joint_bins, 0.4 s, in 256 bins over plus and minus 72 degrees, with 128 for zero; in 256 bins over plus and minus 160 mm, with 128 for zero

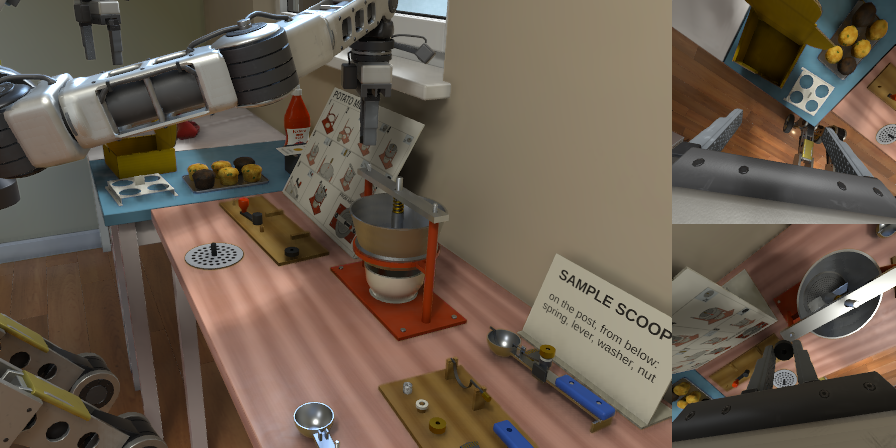R joints 108 36 -95 59 -80 102 -124, 556 -286 240, 0 1 -100, -53 -85 -1, 25. L joints -13 119 27 93 119 -99 24, 380 420 299, 0 0 -100, 16 -99 0, 110. Torso joints 295. Base. Camera -92 -1003 494, 58 71 -39, 78 -63 1

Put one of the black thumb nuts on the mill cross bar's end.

126 129 128 126 126 126 113 1 128 128 128 128 128 128 128 255 128 128 128 128
